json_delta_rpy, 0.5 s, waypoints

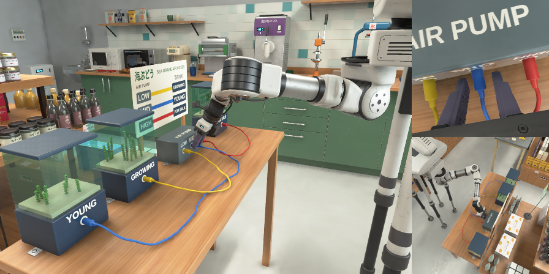R 790 -75 53, 47 0 -88, 0 -100 1, 31. Base. Camera 286 915 459, 40 -86 -32, -91 -42 -1

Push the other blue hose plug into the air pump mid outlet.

{"arm": {"position": {"x": -46.5, "y": 0.4, "z": 65.3}, "rotation": {"roll": 0.0, "pitch": 0.1, "yaw": 0.0}}, "base": {"forward": 0.2, "left": 0.0, "turn_left": 0.0}}
